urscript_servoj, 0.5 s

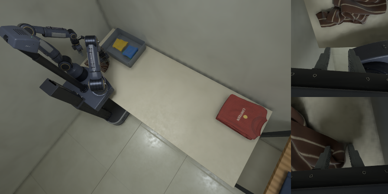R joints -42 76 -1 90 -27 30 -3, 367 121 20, 0 0 -100, 94 -35 0, 38. L joints -29 3 -31 133 -24 62 5, 240 257 250, -26 5 -96, -17 -98 0, 40. Torso joints 589. Base. Camera -4 -892 1341, 18 27 -94, 56 -82 -13
servoj([-0.7259, 1.3226, -0.0249, 1.5756, -0.4762, 0.5290, -0.0486]) # right
rq_move(166) # right
servoj([-0.5033, 0.0601, -0.5417, 2.3150, -0.4174, 1.0774, 0.0879]) # left
rq_move(163) # left
set_torso([0.589])
set_base([0.000, 0.000, 0.0000])

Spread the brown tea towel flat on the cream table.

servoj([-0.7255, 1.3272, -0.0267, 1.5743, -0.4780, 0.5234, -0.0484]) # right
servoj([-0.5044, 0.0531, -0.5398, 2.3133, -0.4189, 1.0851, 0.0873]) # left
